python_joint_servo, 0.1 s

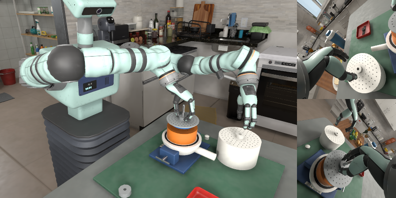R joints 111 36 -83 97 -140 96 -121, 524 23 157, 0 0 -100, 100 0 0, 19, tips 12 22 104, 21 53 105, 5 54 105. L joints 86 32 -36 46 103 -90 1, 687 126 153, 0 0 -100, -65 76 0, 51, tips 12 -7 105, 20 -71 106, 6 -71 105. Torso joints 239. Base. Camera 848 -534 491, -59 70 -40, 76 65 0
right.servo_j([1.933, 0.633, -1.443, 1.698, -2.438, 1.667, -2.106])
right.gripper.move(0.019)
right.move_thumb(0.012, 0.022, 0.104)
right.move_index(0.021, 0.053, 0.105)
right.move_middle(0.005, 0.054, 0.105)
left.servo_j([1.505, 0.566, -0.628, 0.811, 1.793, -1.579, 0.022])
left.gripper.move(0.051)
left.move_thumb(0.012, -0.007, 0.105)
left.move_index(0.020, -0.071, 0.106)
left.move_middle(0.006, -0.071, 0.105)
torso.move(0.239)
base.move(0.000, 0.000, 0.000)

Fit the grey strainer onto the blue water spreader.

right.servo_j([1.935, 0.627, -1.445, 1.693, -2.438, 1.673, -2.100])
right.gripper.move(0.004)
right.move_thumb(0.012, 0.028, 0.103)
right.move_index(0.020, 0.050, 0.105)
right.move_middle(0.005, 0.051, 0.104)
left.servo_j([1.483, 0.566, -0.630, 0.829, 1.782, -1.561, 0.019])
left.gripper.move(0.045)
left.move_thumb(0.012, -0.012, 0.105)
left.move_index(0.020, -0.067, 0.106)
left.move_middle(0.006, -0.066, 0.105)
